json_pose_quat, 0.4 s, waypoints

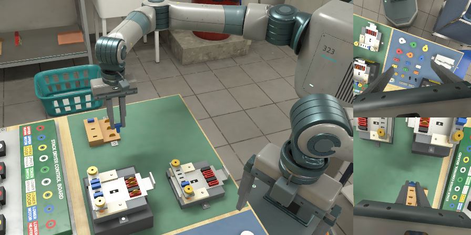R 599 -475 132, 3 4 -100, 89 -45 1, 23. L 682 92 294, 0 0 -100, 0 100 0, 128. Base. Camera 1069 153 845, -58 -48 -66, -67 74 5
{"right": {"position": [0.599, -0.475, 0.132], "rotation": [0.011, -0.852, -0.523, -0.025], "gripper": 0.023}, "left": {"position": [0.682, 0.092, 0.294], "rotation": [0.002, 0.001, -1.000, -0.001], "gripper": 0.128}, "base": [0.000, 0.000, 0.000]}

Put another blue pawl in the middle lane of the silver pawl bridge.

{"right": {"position": [0.582, -0.311, 0.131], "rotation": [0.034, -0.851, -0.521, -0.058], "gripper": 0.000}, "left": {"rotation": [0.001, 0.001, -1.000, 0.000]}}
